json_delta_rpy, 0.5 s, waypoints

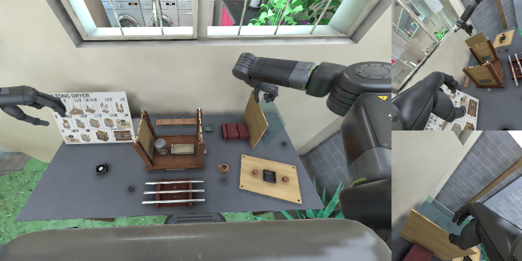R 552 -329 270, 0 -18 -98, 2 -98 18, 26, tips 15 27 125, 24 67 125, 6 67 125, -10 40 66, -21 39 60. L 380 450 372, 12 -17 -98, -56 80 -20, 40, tips 15 -19 124, 24 -74 126, 6 -74 125, -10 -40 66, -22 -39 60. Base. Head -2 54. Camera 67 0 713, 58 -2 -81, -3 -100 0

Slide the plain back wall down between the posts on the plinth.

{"right": {"position": {"x": -0.1, "y": 0.3, "z": -59.1}, "rotation": {"roll": -0.1, "pitch": -0.1, "yaw": -0.9}, "thumb": {"thumb_x": 0.0, "thumb_y": 0.1, "thumb_z": 0.0}, "index": {"index_x": 0.0, "index_y": -0.5, "index_z": 0.0}, "middle": {"middle_x": 0.0, "middle_y": -0.8, "middle_z": 0.1}, "ring": {"ring_x": 0.0, "ring_y": 0.0, "ring_z": 0.1}, "little": {"little_x": 0.6, "little_y": 0.1, "little_z": -0.7}}, "left": {"position": {"x": -0.5, "y": -0.5, "z": 0.2}, "thumb": {"thumb_x": 0.0, "thumb_y": -0.1, "thumb_z": 0.0}, "index": {"index_x": 0.0, "index_y": -0.1, "index_z": 0.0}, "middle": {"middle_x": 0.0, "middle_y": 0.4, "middle_z": 0.0}, "ring": {"ring_x": 0.0, "ring_y": 0.1, "ring_z": -0.1}, "little": {"little_x": 0.2, "little_y": 0.0, "little_z": 0.1}}, "head": {"pan": -0.1, "tilt": 0.0}}
